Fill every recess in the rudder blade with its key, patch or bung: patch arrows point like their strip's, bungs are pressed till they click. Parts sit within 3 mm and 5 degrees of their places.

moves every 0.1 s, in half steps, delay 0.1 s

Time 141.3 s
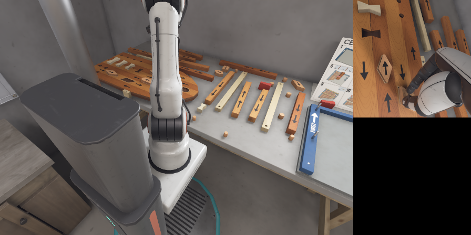C544 R486622481512594469475533591000t521552678i523580679m509562605r486557594l470556585e491516374

Rt501509497i502492496m500500497r500500498l501500498
Rt501514496i502488495m500499495r500500496l501501496
Rt501515496r500500496
Rm500500495r500500496l501501496
Ri502486495m500500495r500500496l501501497
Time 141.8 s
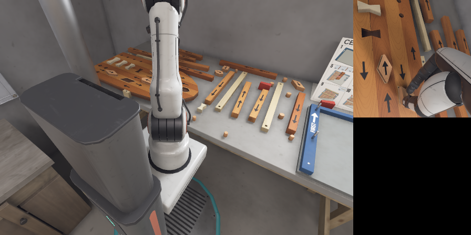C544 R486622481512594469475533591000t521552677i523580679m509561601r486557590l470556581e491516374

Rr500500496l500501497
Rm500500496r500501496l500501497
Rm500500496r500501496l500501497
hold
Rm500501496r499501497l500501497
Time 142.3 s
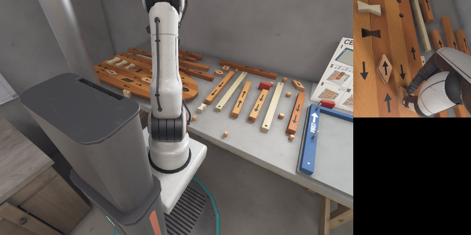C544 R486622481512594469475533591000t521552677i523580679m509561594r486558584l470558576e491516374

hold
R502496496503500501500m500501497r499502498l500501498
R502494496506500501500m500502498r500502498
R504490495510498505500
R503488493516496506500
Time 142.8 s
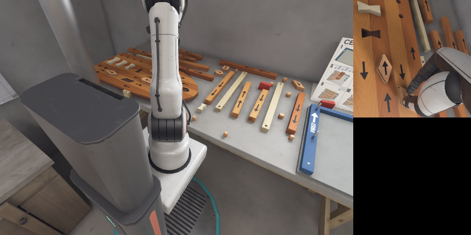C544 R486621481512595471475531592000t521552677i523580679m509563590r486560580l469560573e491516372

R503488491523496509500
R504488488524496511500
R506490487525496513500
R504492488524498511500
R504492488519498507500
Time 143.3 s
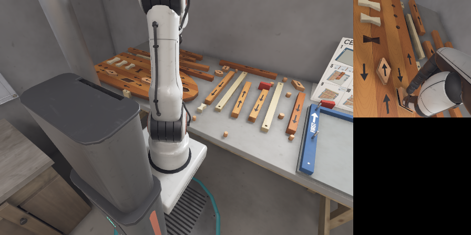C544 R486619480505599487470514594000t521552677i523580679m509564589r486560580l469560572e491514360

R503494491512498504500
R504496495507500503500
R501498497502500503500
hold
R502500499
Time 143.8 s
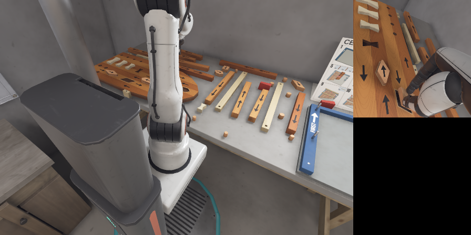C544 R486618479500600501468499595000t520552677i523580679m509564589r486560580l469560572e491513354

hold
hold
R501500497498502501500
R502502499495502503500
R500504500493502504500
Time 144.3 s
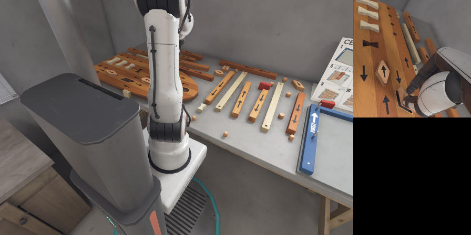C544 R486618479499600500469500595000t520552677i523580679m509564589r486560580l469560572e491513354

R501506502495502503500
R502506499
R501504497
R501504497
R501504497
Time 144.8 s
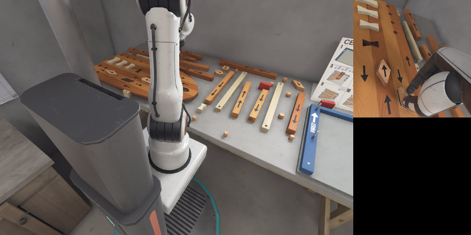C544 R486620479497600496470503595000t520552677i523580679m509564589r486560580l469560572e491513357

R502504499
R502504499
R502504499
R501504497
hold
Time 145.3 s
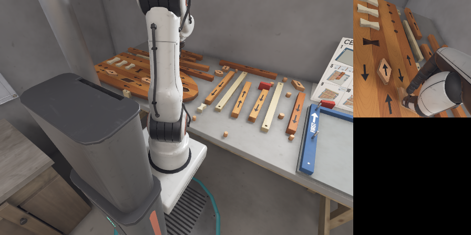C544 R486621479497600496470503595000t520552677i523580679m509564589r486560580l469560572e492513358

hold
R502498499
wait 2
R501500497t502511496i502489496m500499501r499501500l501499501
Rt501500498i500501498m500498507r500498503l500500503
Rt501487499i499515499m499498512r500498507l502496507
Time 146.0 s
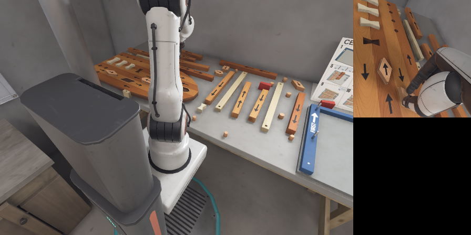C544 R486622479497600496470503595000t521551677i523580679m509564590r486560580l469559573e492513358

Rt500483500i498519500m499499512r500497512l501498506
Rt500484501i498517501l500499504
Rt500493500m500500503r500500506l500499502
R502492499i500502500m500500502l500500502
R502484499m500500502l500500502
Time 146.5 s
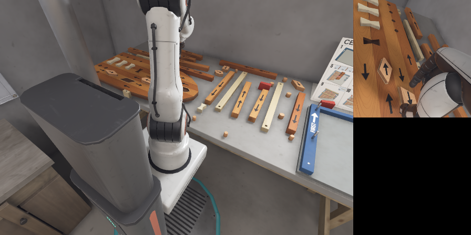C544 R486622479497600496469503595025t521534677i521599678m509562604r486557593l469556581e492513358

R502478496l500500502
R503478491l500500502
R514486474500494500500l501500502
R527496454501488497500l501500502
R539498435502482499500l501499501
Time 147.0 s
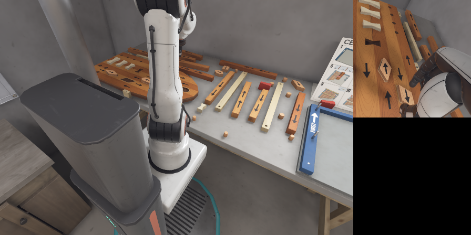C544 R488618475498600497467502594026t521534676i522600678m509562605r486558594l469556584e491513354

R550500418500476500500
R554500411500474500500
R555500408499474498500
R555500408497474499500
R555502408497474499500
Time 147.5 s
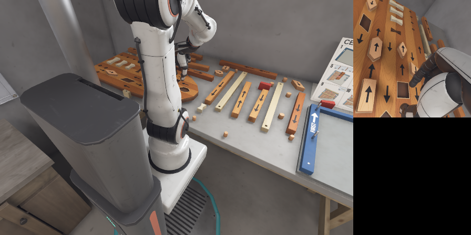C544 R502618453499600500446500584026t521534676i522600678m509562605r486557594l470555584e487514341

R556502409496474498500
R556500409494474499500
R556502409494474499500
R556502409494474499500
R554506411494474499500
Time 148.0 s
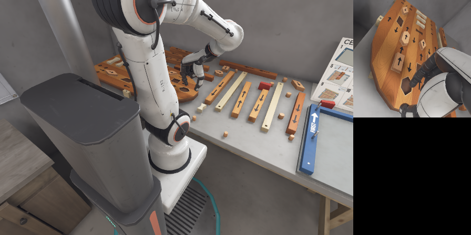C544 R516618428500600502428498569026t521534676i522600678m509562605r486557594l470555584e479515337

R552512414494476499500
R545522426493480500500
R534528445493484500500
R521526470
R509516487494496499500
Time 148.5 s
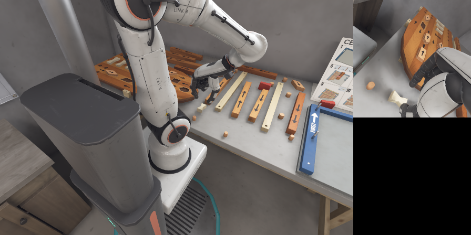C544 R527622409500600503416498555026t521534676i522599678m509562605r486557594l470555584e479514343

R502508496
hold
hold
hold
R499500498t500504500i499495500
R497504499500502500500
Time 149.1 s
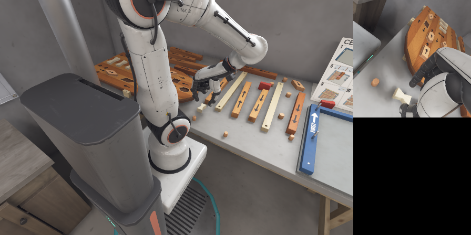C544 R528624408500600501416500554026t521534676i522600678m509562605r486557594l470555584e481514344

R496506500t500504500i500494500
R496504500500502500500t500503501i500494500
R496506500500502500500t500503501i500494500
R494512499500502500500t500504500i500494500
R497522499500502500500t500506500i501493500
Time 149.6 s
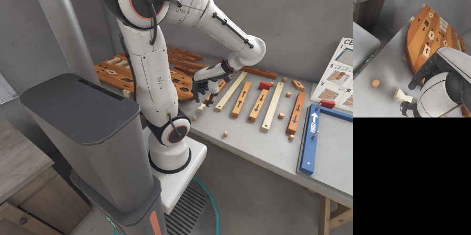C544 R527625408500600500417500555016t521540677i521591678m509562605r486557594l470555584e480514344

R499528498t500506500i501493500
R499526498t500505500i501493500
R500516500t500506500i501494500
R500508500t500506500i501493500
Rt500503499i500496499
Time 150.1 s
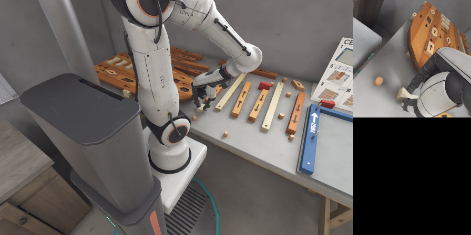C544 R526631408500600500417500556003t522547677i523581679m509562605r486557594l470555584e483514345

Rt501506498i501492497m500500498r500500498l500500498
Rt501511496i502489495m500499495r500500496l501500496
Rt501513496i502488496r500500496l501501496
Rt501514496i502487496m500500495r500500496l501501496
R500498500m500500495r500500496l501501496
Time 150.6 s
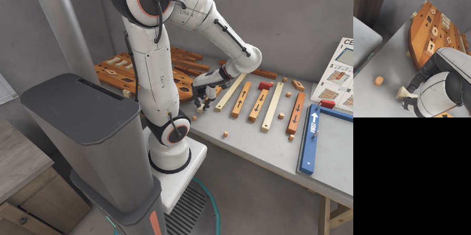C544 R526632408500600500417500556000t521549677i523579678m509561601r486557590l470556581e483514345

R500490500i502486495r500501496
R500478500m500500496r500501496l500501497
R500458500m500500496r499501496l500501497
R495442503
R480438517t502515496m500500496r499501497l500501497
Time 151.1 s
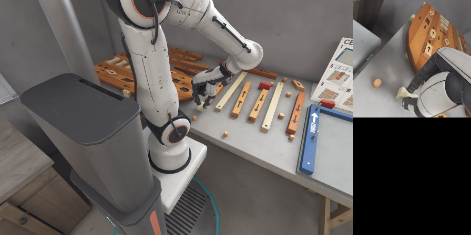C544 R526627408500600500417500556000t521549677i523579678m509562595r486558584l470558575e480514344

R464450533m500501496
R445470552r500502498l500501498
R432488565m500502498r500502498l500501499
R425498572501502502500
R422498571
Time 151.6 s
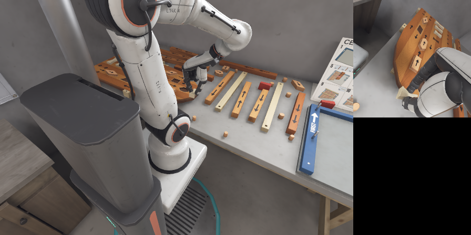C544 R515616419501600499417501556000t521550677i523579678m509563590r486560580l469559572e477515336

R424498570
R423498573
R423498573
R424498570507502503500
R422498571
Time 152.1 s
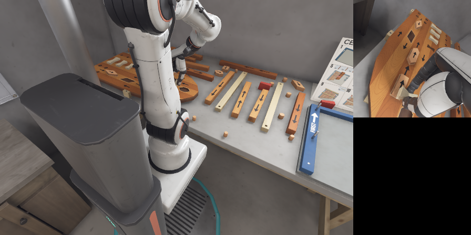C544 R494616439502600498418503557001t521550677i523579678m509564589r486560579l469560572e485514337

R422498571505502504500
R425500572
R425500572
R422498571
R424498570
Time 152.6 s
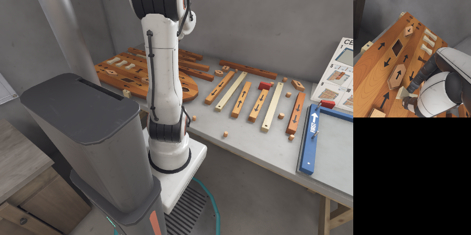C544 R473616459501600498418502557001t521550677i523579678m509564589r486560579l469560572e491513350

R425498572507502503500
R423498573
R424500570504502502500
R427502568
R440510558
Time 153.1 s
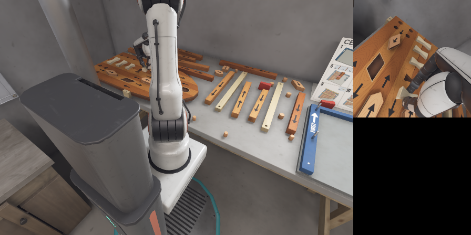C544 R452616479501600498419502558001t521550677i523579678m509564589r486560579l469560572e489515368

R456518543
R476518525
R492512510
hold
R502502499
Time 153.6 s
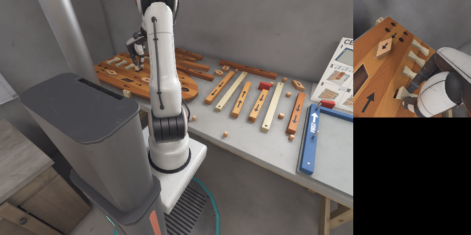C544 R441620490501600499419501558001t521550677i523579678m509564589r486560579l469560572e486518379

hold
hold
hold
R499500498
R497504499
R496506498
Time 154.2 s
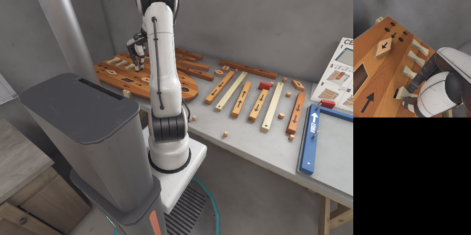C544 R441621490500600500419500558001t521550677i523579678m509564589r486560579l469560572e486518379

R496506498
R499504498
R499504498
R501506497
R501506497
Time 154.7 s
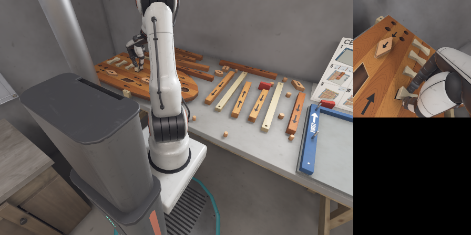C544 R440622490500600500419500558001t521550677i523579678m509564589r486560579l469560572e486518380

R501504497
R502504499
R502504499
R501504497
hold
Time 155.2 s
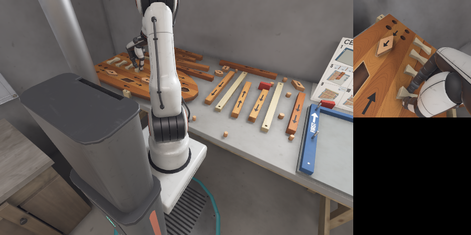C544 R440624490500600500419500558001t521550677i523579678m509564589r486560579l469560572e486519381

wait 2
R502498499
Rt502511497i502489497r500501500
Rt501504499i501496499
R501500497t500499500i500501500r500499500
Rt500499500r500499500
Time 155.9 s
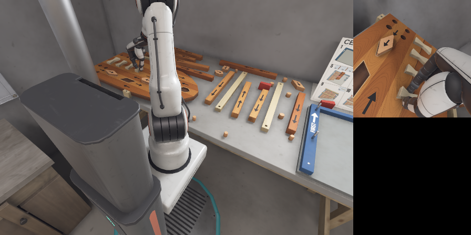C544 R440625490500600500419500558001t522549677i523579679m509564589r486561580l469560572e486519381

Rt500498500i500502500
Rt500498500i499503500
R501498497t500495500i499508500m500499502r500500502l500499502
R501490497t500489499i498515499m500501505r500499502
R502480499t500485499i498522498m500499507r500498508l501497507
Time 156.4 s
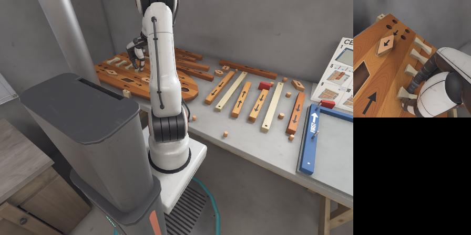C544 R440625490500600500419500558007t521545677i523583678m509564590r486560580l469559572e486519381

R504468500t500484500i499518500m500498511r500498506l501498504
R512464500t500491500l501498507
R532474501i500503501m500500503r500500503l501499506
R558488505m500500503r500500503
R581498507i500499500r500500503
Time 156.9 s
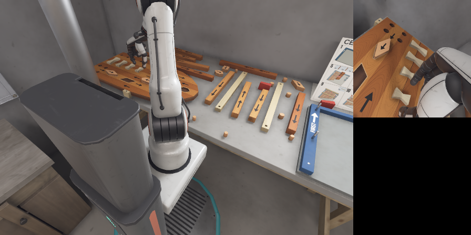C544 R442619490500600500419500558035t521528676i521606678m509562602r486557588l469556580e487518378

R599498510500498500500r500500503l500500501
R609498511m500500502r500500503
R609500511499498498500
R610500508499498498500
R611500510499498498500
